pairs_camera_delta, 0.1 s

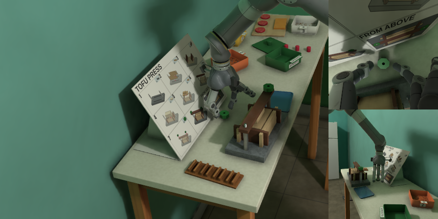R 220 -5 1715, 11 82 55, 76 -43 48, 52, tips 0 -38 175, 30 124 157, 0 36 178, -30 125 157. Base. Camera 1015, -12 -82 -55

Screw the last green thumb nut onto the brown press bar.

position x=+0 y=+4 z=+3 rotation rx=+0.0 ry=+0.1 rz=-0.2 grip=+1 thumb thumb_x=+0 thumb_y=-1 thumb_z=+0 index index_x=+0 index_y=+0 index_z=+0 middle middle_x=+0 middle_y=+0 middle_z=+0 ring ring_x=+0 ring_y=+0 ring_z=+0 | base forward=+0 left=+0 turn_left=+0.0
